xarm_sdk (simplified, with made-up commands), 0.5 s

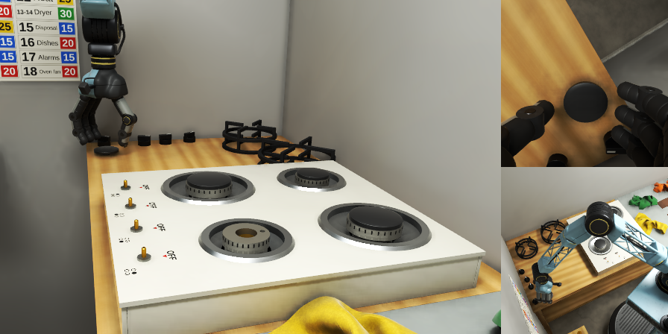R 589 459 49, -1 1 -100, -58 82 1, 74, tips 0 -49 176, 30 47 178, 0 48 178, -30 47 178. Camera 110 -737 365, 60 74 -30, 78 -62 4
arm.set_servo_cartesian([588.7, 459.3, 49.0, 179.3, 0.2, -144.9])
arm.set_gripper_position(414)
arm.move_thumb(0.0, -49.3, 175.8)
arm.move_index(30.3, 47.1, 177.8)
arm.move_middle(0.0, 48.2, 177.9)
arm.move_ring(-30.3, 47.3, 177.9)

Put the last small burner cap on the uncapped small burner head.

arm.set_servo_cartesian([589.7, 462.4, 21.0, 179.3, 0.2, -144.9])
arm.set_gripper_position(417)
arm.move_thumb(0.0, -49.0, 175.8)
arm.move_index(30.3, 47.5, 177.7)
arm.move_middle(0.0, 47.9, 177.8)
arm.move_ring(-30.3, 47.6, 178.0)
